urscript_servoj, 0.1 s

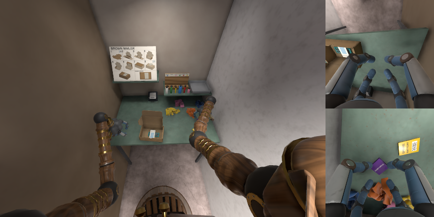R joints -1 37 45 63 -21 -87 -98, 744 -501 57, 10 3 -99, 50 86 7, 66, tips 0 -42 179, 42 0 179, 0 43 179, -43 0 179. L joints 7 11 3 105 15 -105 -61, 652 257 146, 21 -22 -95, -51 80 -30, 44, tips 0 32 179, 32 0 179, 0 -31 179, -32 0 179. Torso joints 530. Base. Head -8 47. Camera 116 -12 973, 67 -10 -74, -14 -99 0
servoj([-0.0178, 0.6517, 0.7901, 1.1033, -0.3600, -1.5258, -1.7115]) # right
rq_move(169) # right
set_thumb([0.000, -0.042, 0.179]) # right
set_index([0.042, 0.000, 0.179]) # right
set_middle([0.000, 0.043, 0.179]) # right
set_ring([-0.043, 0.000, 0.179]) # right
servoj([0.1148, 0.1855, 0.0453, 1.8358, 0.2553, -1.8269, -1.0665]) # left
rq_move(197) # left
set_thumb([0.000, 0.032, 0.179]) # left
set_index([0.032, 0.000, 0.179]) # left
set_middle([0.000, -0.031, 0.179]) # left
set_ring([-0.032, 0.000, 0.179]) # left
set_torso([0.530])
set_base([0.000, 0.000, 0.0000])
set_head([-0.1451, 0.8283])

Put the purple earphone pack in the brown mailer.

servoj([0.0046, 0.6738, 0.7719, 1.0258, -0.3995, -1.5016, -1.6788]) # right
rq_move(180) # right
set_thumb([0.000, -0.036, 0.179]) # right
set_index([0.036, 0.000, 0.179]) # right
set_middle([0.000, 0.037, 0.179]) # right
set_ring([-0.038, 0.000, 0.179]) # right
servoj([0.1147, 0.1860, 0.0452, 1.8347, 0.2551, -1.8265, -1.0663]) # left
set_thumb([0.000, 0.033, 0.179]) # left
set_index([0.031, 0.000, 0.179]) # left
set_ring([-0.031, 0.000, 0.179]) # left
set_base([0.000, 0.000, 0.0001])
